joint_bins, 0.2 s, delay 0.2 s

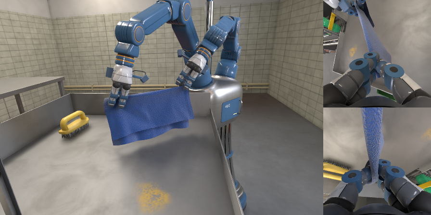R joints 44 29 -31 69 0 50 -49, 241 -755 1101, -3 -32 -95, 95 -31 8, 0, tips 0 -13 116, 16 6 119, -17 7 119. L joints -63 75 -2 49 27 39 1, 298 -509 1130, -7 -70 -71, -73 52 -44, 0, tips 0 4 116, 17 -5 118, -19 -10 120. Torso joints 253. Camera 812 -989 1275, -77 56 -32, 60 80 -4

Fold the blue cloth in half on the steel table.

129 131 129 131 129 123 129 0 128 128 128 128 128 128 128 128 128 131 137 129 119 127 127 124 0 128 128 128 128 128 128 128 128 128 128
